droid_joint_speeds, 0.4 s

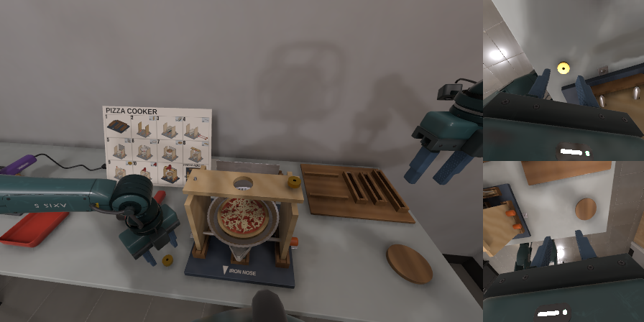R joints 99 63 -77 106 101 -109 -139, 417 -310 1055, -1 1 -100, 7 -100 -1, 45. L joints 89 63 -111 129 -104 73 125, 327 236 822, -1 -1 -100, 84 -55 0, 50. Torso joints 356. Base. Camera 115 10 1296, 78 9 -61, 11 -99 0

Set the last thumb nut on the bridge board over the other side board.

[0.00, 0.00, 0.00, -0.01, 0.00, 0.00, 0.00, 0.59, -0.07, -0.02, -0.02, -0.04, -0.07, -0.05, 0.10, 0.54, -0.002, 0.000, 0.000, 0.000]
